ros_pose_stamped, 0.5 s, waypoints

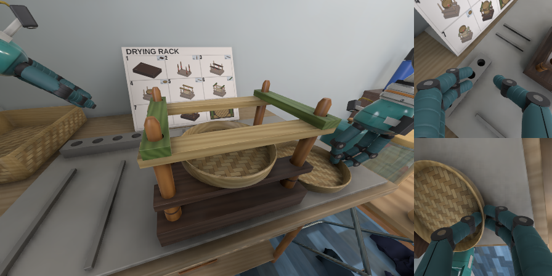R 355 -411 32, 7 24 -97, -26 -93 -25, 1, tips 0 -9 146, 12 9 148, -12 8 147. L 548 155 169, 36 -52 -77, -82 -57 1, 31, tips 0 24 145, 12 -24 146, -12 -24 147. Base. Head -16 33. Camera 194 -24 263, 81 -23 -55, -27 -96 0
right_pose: {position: {x: 0.3546, y: -0.4112, z: 0.0318}, orientation: {x: -0.983, y: 0.135, z: -0.018, w: 0.127}}
right_gripper: {position: 0.0007}
right_thumb: {thumb_x: 0.0000, thumb_y: -0.0093, thumb_z: 0.1464}
right_index: {index_x: 0.0115, index_y: 0.0086, index_z: 0.1477}
right_middle: {middle_x: -0.0115, middle_y: 0.0083, middle_z: 0.1471}
left_pose: {position: {x: 0.5481, y: 0.1545, z: 0.1691}, orientation: {x: 0.835, y: -0.436, z: 0.297, w: 0.158}}
left_gripper: {position: 0.0310}
left_thumb: {thumb_x: 0.0000, thumb_y: 0.0244, thumb_z: 0.1450}
left_index: {index_x: 0.0115, index_y: -0.0237, index_z: 0.1464}
left_middle: {middle_x: -0.0115, middle_y: -0.0237, middle_z: 0.1465}
base: {forward: 0.0000, left: 0.0000, turn_left: 0.000}
head: {pan: -0.272, tilt: 0.579}

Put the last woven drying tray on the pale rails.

right_pose: {position: {x: 0.3546, y: -0.4112, z: 0.0668}, orientation: {x: -0.982, y: 0.139, z: -0.018, w: 0.127}}
right_gripper: {position: 0.0000}
right_thumb: {thumb_x: 0.0000, thumb_y: 0.0183, thumb_z: 0.1288}
right_index: {index_x: 0.0115, index_y: -0.0149, index_z: 0.1352}
right_middle: {middle_x: -0.0115, middle_y: -0.0129, middle_z: 0.1356}
left_pose: {position: {x: 0.5492, y: 0.1553, z: 0.1703}, orientation: {x: 0.835, y: -0.436, z: 0.297, w: 0.158}}
left_gripper: {position: 0.0311}
left_thumb: {thumb_x: 0.0000, thumb_y: 0.0237, thumb_z: 0.1449}
left_index: {index_x: 0.0115, index_y: -0.0234, index_z: 0.1463}
left_middle: {middle_x: -0.0115, middle_y: -0.0230, middle_z: 0.1464}
base: {forward: 0.0002, left: 0.0004, turn_left: 0.000}
head: {pan: -0.268, tilt: 0.576}
